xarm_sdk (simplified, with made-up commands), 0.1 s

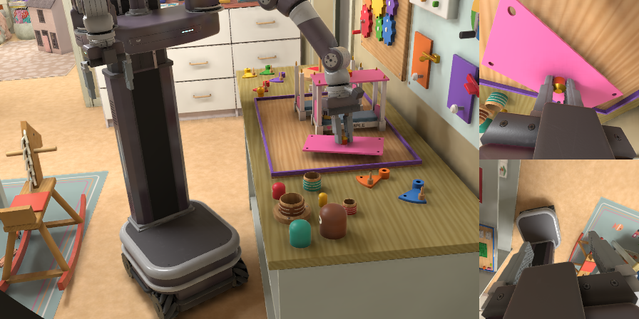R 324 -258 253, 0 0 -100, 0 -100 0, 94. L 643 281 54, 25 -8 -96, 33 94 1, 22. Base. Camera 1602 -646 667, -77 46 -45, 54 84 -7
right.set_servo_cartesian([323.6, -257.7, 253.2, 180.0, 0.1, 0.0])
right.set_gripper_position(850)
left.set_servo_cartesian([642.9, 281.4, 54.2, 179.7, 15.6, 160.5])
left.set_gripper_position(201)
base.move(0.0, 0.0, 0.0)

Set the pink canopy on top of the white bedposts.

right.set_servo_cartesian([323.2, -258.1, 253.3, 180.0, 0.0, 0.0])
left.set_servo_cartesian([637.7, 285.1, 97.2, 178.8, 16.7, 162.9])
left.set_gripper_position(139)
